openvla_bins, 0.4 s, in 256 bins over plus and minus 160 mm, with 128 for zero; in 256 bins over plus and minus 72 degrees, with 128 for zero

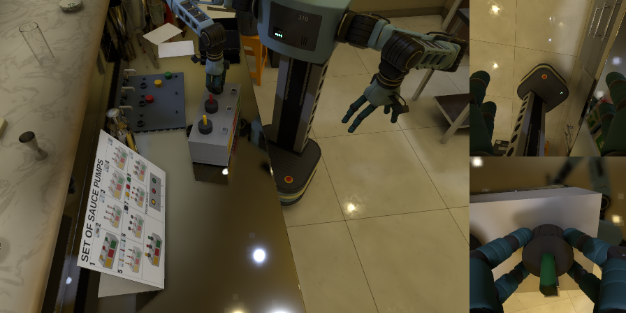R -71 -277 1266, 0 60 80, 22 -78 59, 30, tips 19 -23 130, 19 23 130, -19 24 130, -19 -23 130. L 382 -105 910, 0 60 80, -96 22 -16, 112, tips 19 66 131, 19 -66 131, -19 -66 131, -19 66 131. Base. Camera 1000, 0 -60 -80

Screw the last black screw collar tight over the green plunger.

128 128 128 129 179 194 34 128 128 128 129 127 128 129 127 128 129 129 127 128 128 128 128 128 128 255 128 128 128 128 128 128 128 128 128 128 128 128 128 128 128
